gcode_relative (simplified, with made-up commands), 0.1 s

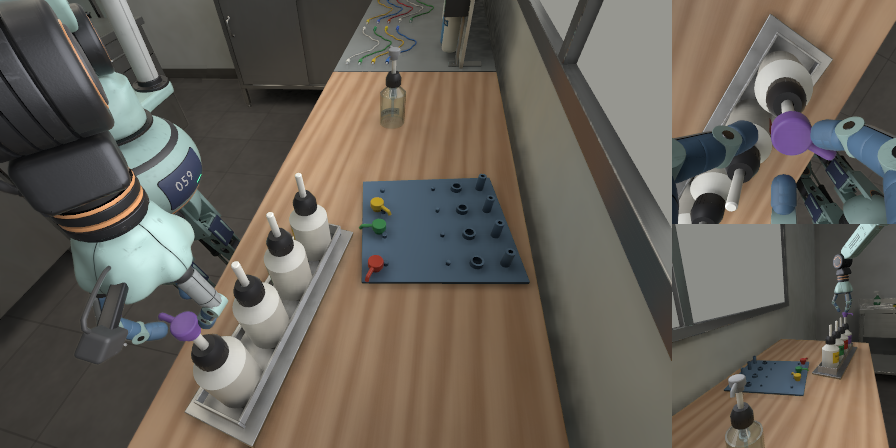R 407 -382 244, -5 -3 -100, -99 9 5, 40, tips 0 -28 146, 25 14 146, -24 14 146. Base. Camera 642 -504 556, -23 64 -73, 97 23 -10

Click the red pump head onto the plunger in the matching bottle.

G91 G1 X9.0 Y12.9 Z2.9 A0.2 B-0.1 C3.4 S42.3
